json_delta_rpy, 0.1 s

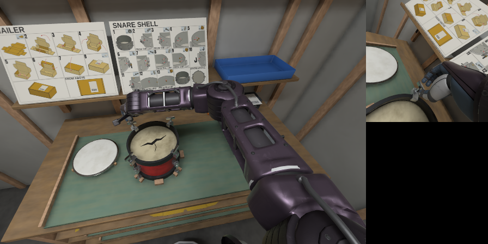R 628 12 246, 13 4 -99, 95 30 13, 16, tips 13 25 104, 20 54 106, 5 53 105, -8 34 55, -18 33 50. Base. Head -22 46. Camera 127 -32 702, 64 -26 -72, -37 -93 0

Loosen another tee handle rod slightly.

{"arm": {"position": {"x": 4.2, "y": -1.1, "z": -7.5}, "rotation": {"roll": 0.1, "pitch": 0.0, "yaw": -2.0}, "grip": 0.20}}
